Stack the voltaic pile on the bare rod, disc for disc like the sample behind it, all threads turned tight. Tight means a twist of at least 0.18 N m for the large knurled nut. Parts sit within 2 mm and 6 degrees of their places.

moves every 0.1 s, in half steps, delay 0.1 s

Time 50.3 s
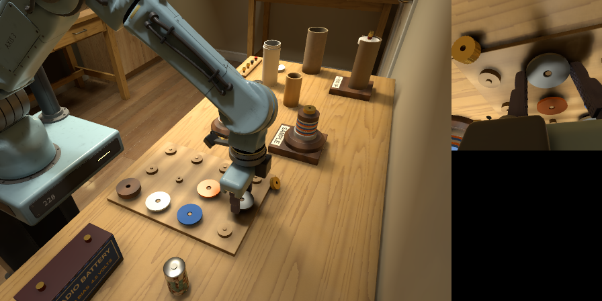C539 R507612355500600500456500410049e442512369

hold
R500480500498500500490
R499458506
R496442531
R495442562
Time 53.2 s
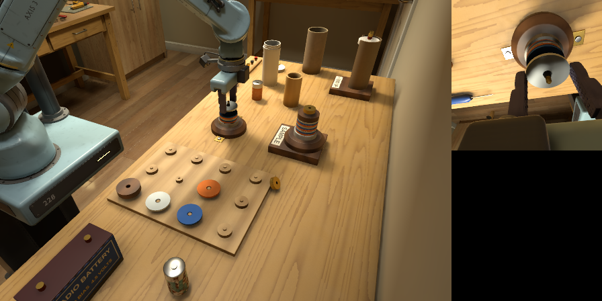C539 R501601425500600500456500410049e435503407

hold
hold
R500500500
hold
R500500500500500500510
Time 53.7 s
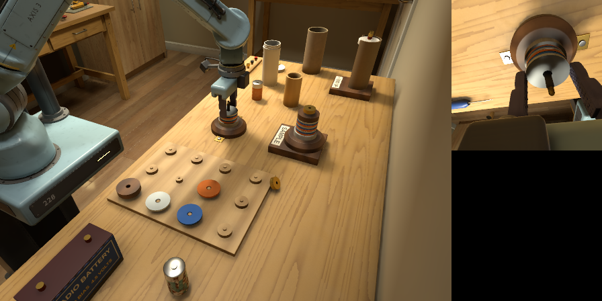C539 R501603425500600500456500410049e436504407

hold
hold
hold
R500498500
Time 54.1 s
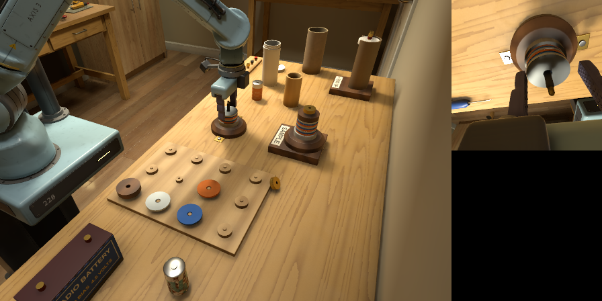C539 R501603425500600500456500410059e436504407

R500488502
R502474502
R500450490
R494436471
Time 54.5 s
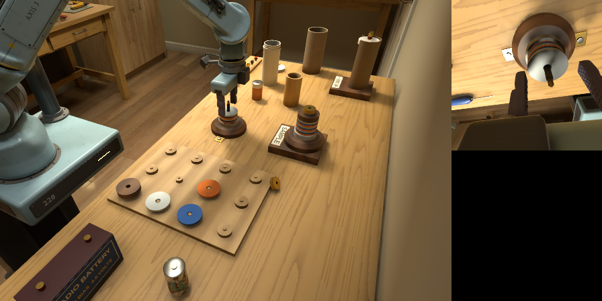C539 R501599426500600500456500410059e435503407

R487454437
R485488409
R484510395
R482520395
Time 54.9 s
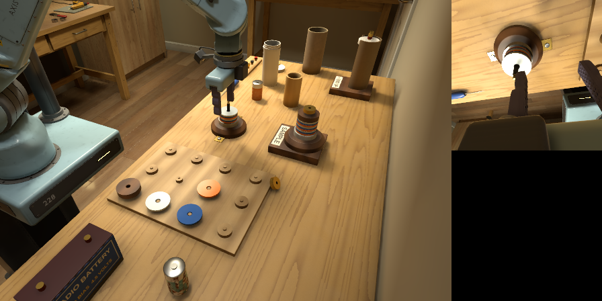C539 R499592411500600500456500410059e430497400

R480526398
R482528395
R480526398
R482528397
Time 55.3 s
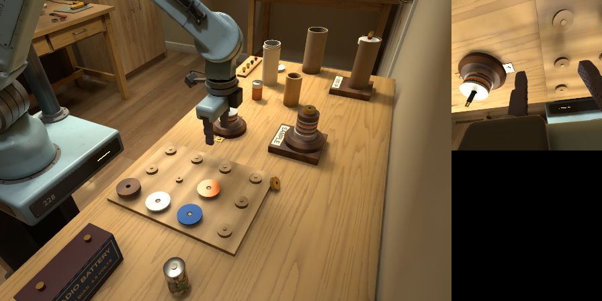C539 R495597388500600500456500410059e429496389

R483534403
R485538409
R487534431
R492526455498500500500
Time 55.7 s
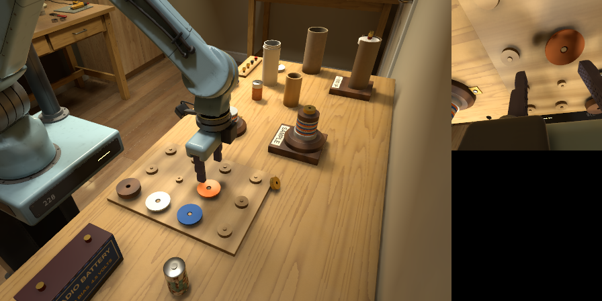C539 R491605368500600500456500410059e430498378

R495516478
hold
hold
hold
R502508500
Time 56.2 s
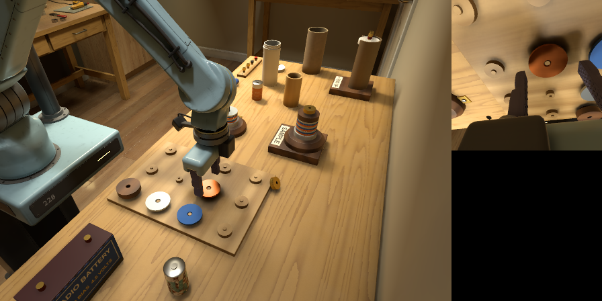C539 R490607364500600500456500410059e431500375

R502516500
R500520500
R498518498
R498512498
